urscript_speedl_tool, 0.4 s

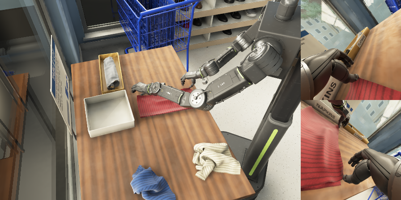R 192 1070 1100, -16 98 6, -92 -17 35, 34, tips 13 16 104, 18 63 106, 4 63 105, -11 63 102, -23 64 92. L -105 1069 1048, -33 91 24, 74 41 -53, 31, tips 13 -18 105, 18 -61 105, 4 -61 106, -11 -61 102, -23 -62 92. Base. Camera 1906, -2 74 68, 100 3 0

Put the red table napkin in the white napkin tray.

speedl(in_tool([-0.011, 0.026, -0.055, 0.00, 0.00, 0.00]), a=5) # right
rq_move(146) # right
set_thumb([0.000, 0.000, 0.000]) # right
set_index([0.000, 0.000, 0.000]) # right
set_middle([0.000, 0.000, 0.000]) # right
set_ring([0.000, 0.000, 0.000]) # right
set_little([0.000, 0.000, 0.000]) # right
speedl(in_tool([0.012, -0.029, -0.050, 0.00, 0.00, 0.00]), a=5) # left
rq_move(157) # left
set_thumb([0.000, 0.000, 0.000]) # left
set_index([0.000, 0.000, 0.000]) # left
set_middle([0.000, 0.000, 0.000]) # left
set_ring([0.000, 0.000, 0.000]) # left
set_little([0.000, 0.000, 0.000]) # left
set_base([0.000, 0.000, 0.000])
